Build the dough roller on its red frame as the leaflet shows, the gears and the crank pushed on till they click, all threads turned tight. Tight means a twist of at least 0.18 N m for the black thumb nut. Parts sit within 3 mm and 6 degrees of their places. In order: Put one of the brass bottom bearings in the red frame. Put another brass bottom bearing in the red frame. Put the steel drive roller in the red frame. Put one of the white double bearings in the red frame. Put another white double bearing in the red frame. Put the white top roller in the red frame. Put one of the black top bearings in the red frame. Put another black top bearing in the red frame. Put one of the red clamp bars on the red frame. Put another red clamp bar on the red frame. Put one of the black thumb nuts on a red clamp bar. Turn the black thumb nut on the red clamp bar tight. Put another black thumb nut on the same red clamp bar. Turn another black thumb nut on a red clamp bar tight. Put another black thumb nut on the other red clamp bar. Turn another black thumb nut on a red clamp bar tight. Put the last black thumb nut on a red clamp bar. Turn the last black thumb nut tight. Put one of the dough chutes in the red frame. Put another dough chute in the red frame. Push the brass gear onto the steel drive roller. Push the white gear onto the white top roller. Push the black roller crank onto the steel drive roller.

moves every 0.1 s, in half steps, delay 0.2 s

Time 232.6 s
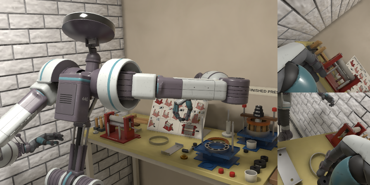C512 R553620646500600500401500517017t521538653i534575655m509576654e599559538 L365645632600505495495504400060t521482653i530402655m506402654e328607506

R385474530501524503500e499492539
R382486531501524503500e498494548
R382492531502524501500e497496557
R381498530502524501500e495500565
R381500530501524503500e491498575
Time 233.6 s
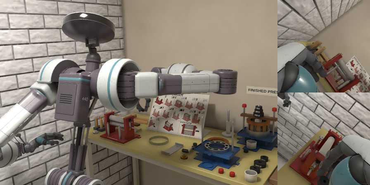C512 R490610662500600498418501557017t521538653i534575655m509576654e594555575 L366645633600505495495504400060t521482653i530402655m506402655e328607506

R408520523502510501500
R444530515
R477532507502502501500e489518521
R496522502
hold
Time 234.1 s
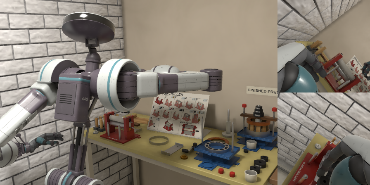C512 R467615667500600498423501564017t521538653i534575655m509576654e587559594 L365645633600505495495504400060t521482653i530402655m506402654e328607506

R500500500
hold
hold
hold
R503504499
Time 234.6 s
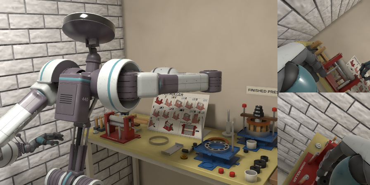C512 R467617667499600499424500565017t521538653i534575655m509576654e587559594 L365645633600505495495504400060t521482653i530402655m506402654e328607506

R503508499501500503500
R503510499501500506500
R503510499501500506500
R502508501
R500510500
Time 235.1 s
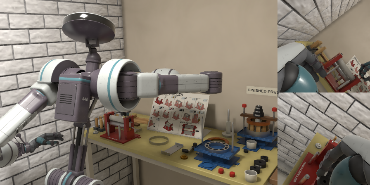C512 R467618667497600500424498565017t521538653i534575655m509576654e587562591 L365645633600505495495504400060t521482653i530402655m506402654e328607506

R500510500
R500512500
hold
R500504500
hold
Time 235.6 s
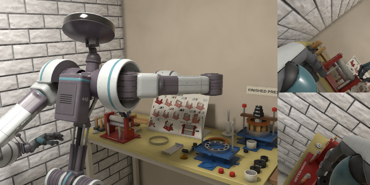C512 R467621667496600500424497565017t521539653i534575655m509576654e587563591 L365645633600505495495504400060t521482653i530402655m506402655e328607506

hold
R500500500
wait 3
Rt501508498i499495499m499496499
Rt500503499i500498499m500498499
Rt500499500i500501500m501500500
Rm500501500
Ri500501500m500501500
Rt500499500i500501500m500501500
Rt500498500i500502500m500503500
Rt500496500i500504500m500504500
hold
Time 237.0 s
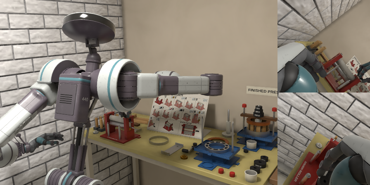C512 R467621667496600500424497565022t521536653i534577655m509579654e587563591 L365645633600505495495504400060t521482653i530402655m506402654e328607506

Rt500499500i500504500
hold
R500500500500500496500m500501500
R500500500500500493500
R494500482501500494500
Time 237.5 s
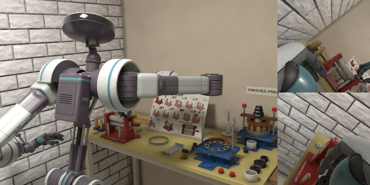C512 R467621667497600500424498565028t521534653i534582655m509582654e587563592 L366645633600505495495504400060t521482653i530402655m506402655e328607506

R493500463t500500501
R516500489
R543502534
R527502555m499492499e494490513
R491502549i498496499m499495499
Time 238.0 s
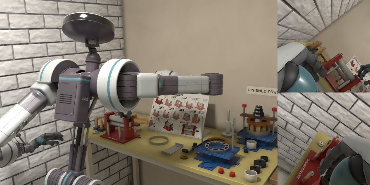C512 R470621666500600501423499564032t521534654i535587656m510586655e588563590 L365645632600505495495504400060t521482653i530402655m506402655e328607506

R458502507498500499500i498495499m500499500
R443500460i499499500m500501500
R471498440
R511498448t506507499
R545498495e525490456
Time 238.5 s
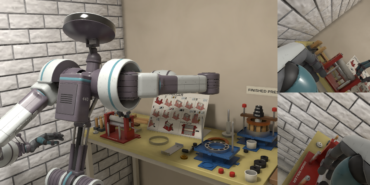C512 R463621665500600500423501564031t520531654i533582655m509583654e585563596 L365645633600505495495504400060t521482653i530402655m506402654e328607506

R558502543t501500500e513486475
R532504562t500499500m499494498e497492508
R492504551i500497499m499494498e481500538
R457502504i500496499m500499500e480504540
R442498457e488506523
